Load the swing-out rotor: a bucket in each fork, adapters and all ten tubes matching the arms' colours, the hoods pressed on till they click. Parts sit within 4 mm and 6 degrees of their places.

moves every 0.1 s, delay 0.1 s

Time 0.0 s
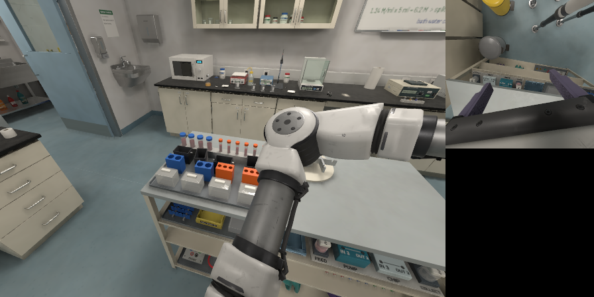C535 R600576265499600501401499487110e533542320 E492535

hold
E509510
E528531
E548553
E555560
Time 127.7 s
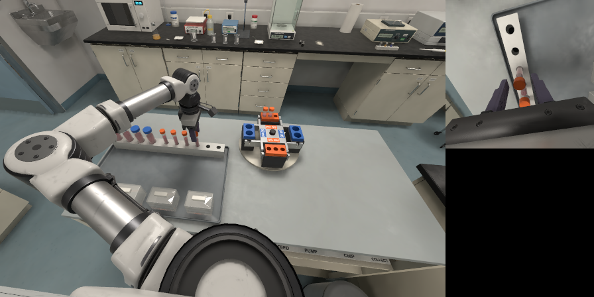C550 R473626372500600500489500401044e426562295 E506550

hold
R500500500500500500470
hold
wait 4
R500486500
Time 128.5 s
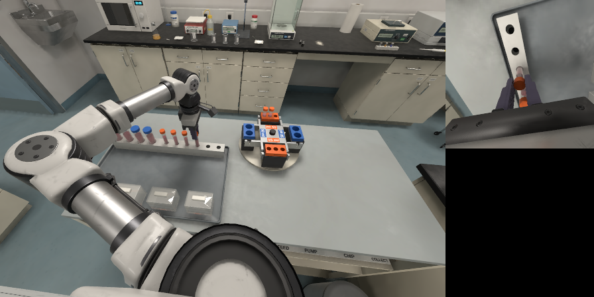C550 R473626372500600500489500401020e426562295 E506550

R500473500
R500466500
R501466500
R504466502
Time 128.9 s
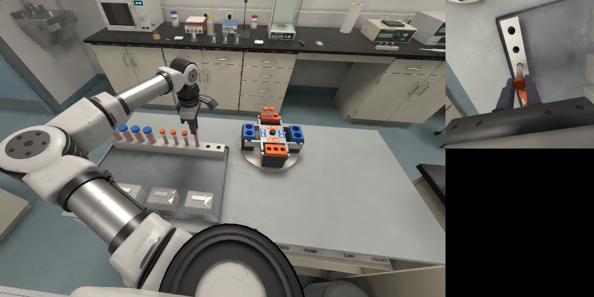C549 R473616372500600500489500401020e426558294 E506550

R510467503
R521471508
R532475512
R541481516500499500500
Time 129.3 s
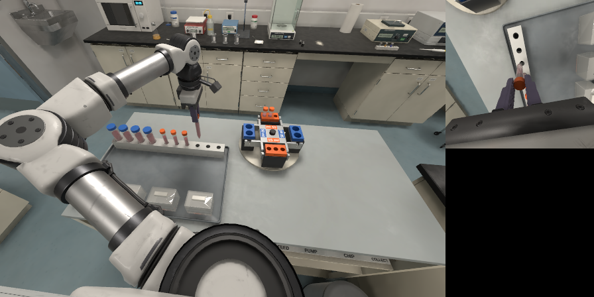C549 R478603373500600500489500401020e430551297 E506550

R546485518
R549487518
R549488518
R548488518501499500500
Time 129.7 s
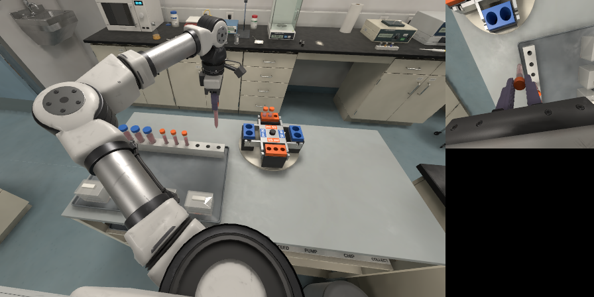C550 R496595381500600499490499400020e442547310 E506550

R548487519
R548487519500499500500
R548488518500499500500
R548488518
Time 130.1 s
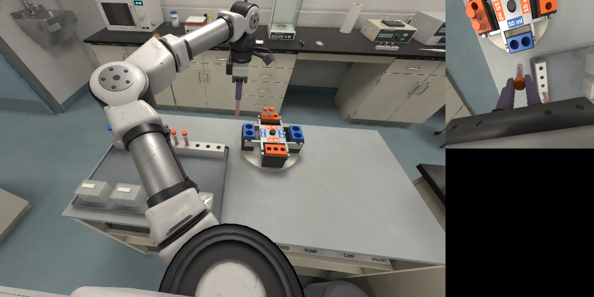C550 R517590389500600499491499400020e459544322 E506550

R549487518501499500500
R549487518
R548488518501499500500
R548489519
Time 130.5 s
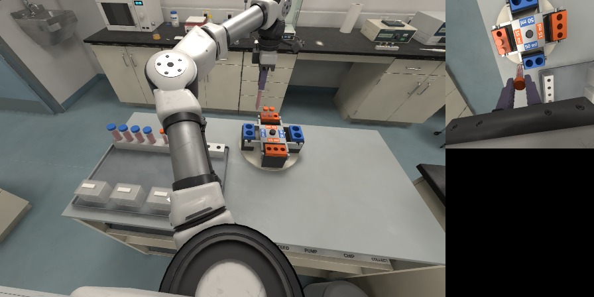C550 R538584397500600499493499400020e480543330 E506550

R546492518
R538504515501499500500
R528517511
R515527507
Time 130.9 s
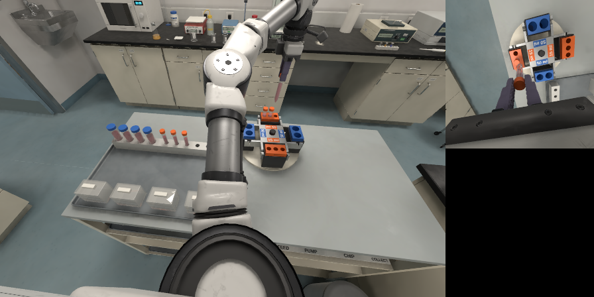C550 R557582404500600500494500400020e504545334 E506550

R505532503500500500500
R500532501
R499527500
R500515500
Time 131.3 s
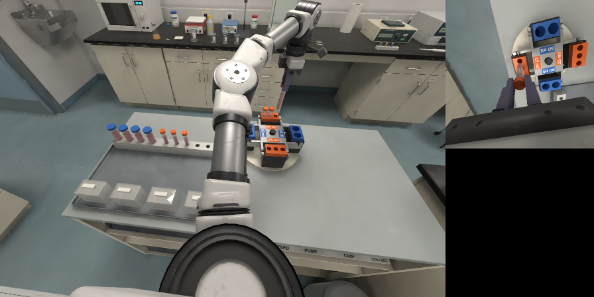C550 R561593406499600500495500400020e506551336 E506550

R500505500
hold
hold
R500507500
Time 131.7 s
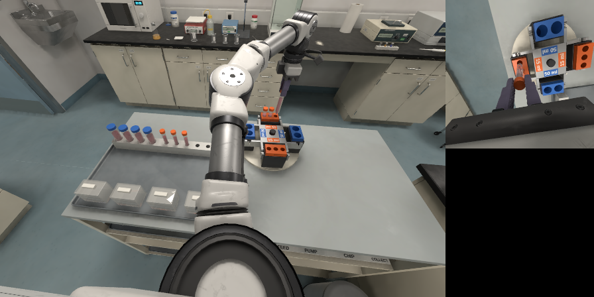C550 R561599406500600500494500400020e504553337 E506550

R499514500
R499518500500501499500
R500518501
R500522500500500500500
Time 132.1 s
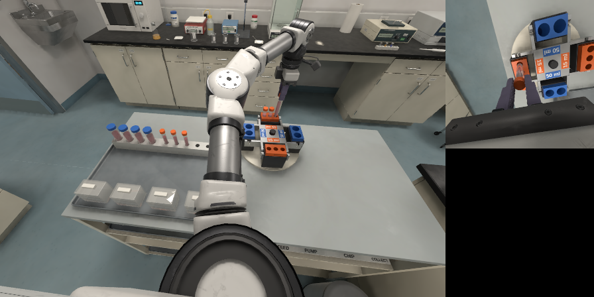C550 R561604406500600500494500400020e502555337 E506550

R500526500
R500528500
R500528500
R499522500
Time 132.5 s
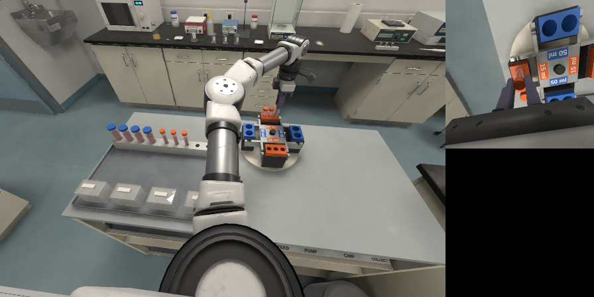C550 R561616406500600500494500400020e501560338 E506550

R500515500
R500507500
hold
hold
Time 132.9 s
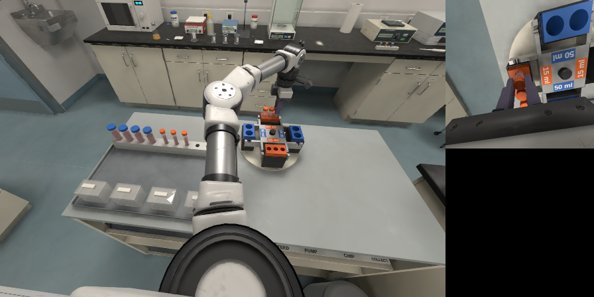C550 R561621406500600500494500400020e500563339 E506550

R500500500500500500514
hold
hold
hold
R500498500
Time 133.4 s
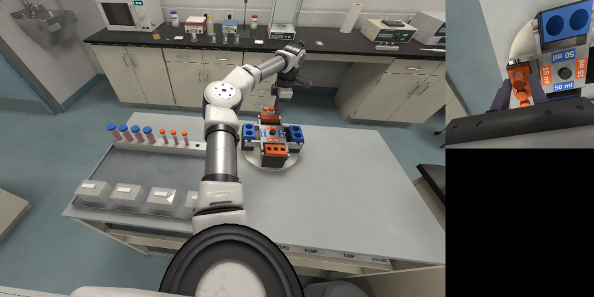C550 R561621406500600500494500400034e499563339 E506550

R499487500
R496475499500500500510
R489469496
R481472494
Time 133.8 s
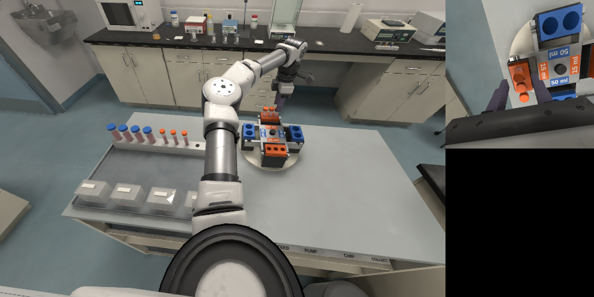C550 R559614405500600500494500400044e499560338 E506550

R467481490500501500500
R456491486
R449499484
R449504483
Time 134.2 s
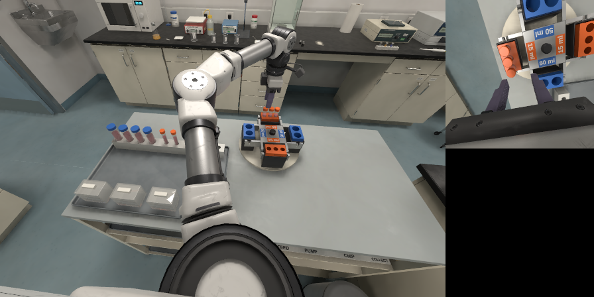C550 R544607400500600501493501400044e485555335 E506550

R449507483499501500500
R448507483
R448507484
R448507484500501500500
